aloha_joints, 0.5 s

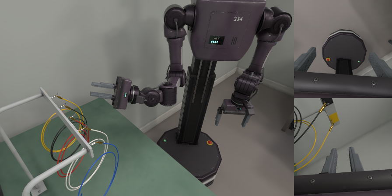R joints 5 -8 12 109 56 14 86, 459 -513 349, 25 -92 30, -40 18 90, 24. L joints -3 2 -31 119 -1 -115 32, 357 48 119, 0 0 -100, 0 -100 0, 110. Torso joints 793. Camera 1001 -313 741, -79 -3 -61, -5 100 2
[-0.061, 0.029, -0.548, 2.080, -0.016, -2.007, 0.562, 1.00, 0.080, -0.145, 0.201, 1.898, 0.973, 0.247, 1.499, 0.21, 0.793]

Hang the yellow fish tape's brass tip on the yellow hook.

[-0.062, 0.030, -0.549, 2.081, -0.016, -2.007, 0.562, 1.00, 0.076, -0.145, 0.202, 1.903, 0.973, 0.247, 1.499, 0.21, 0.793]
